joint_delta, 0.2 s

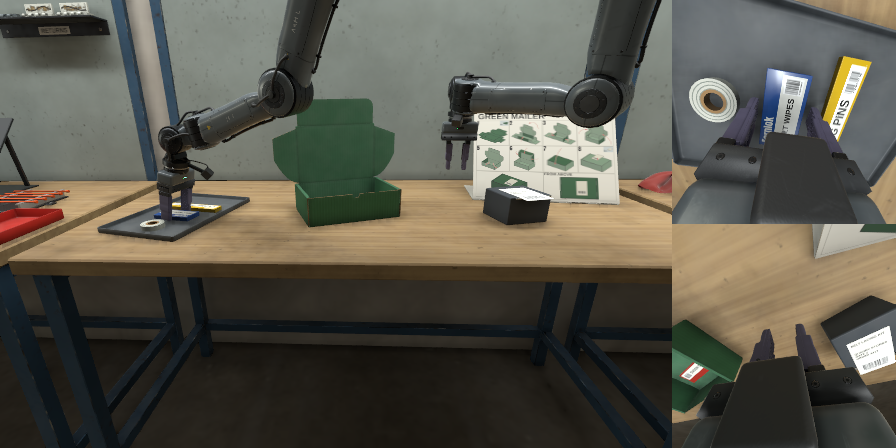R joints 6 8 -44 100 50 -103 4, 376 -83 127, 0 0 -100, -16 -99 0, 33. L joints 12 15 67 59 16 -65 -6, 250 723 21, 5 20 -98, 98 -22 1, 70. Torso joints 652. Base. Camera -680 205 323, 94 6 -34, 6 -100 -2

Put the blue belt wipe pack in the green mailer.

L500500500500500500500497 B500500500
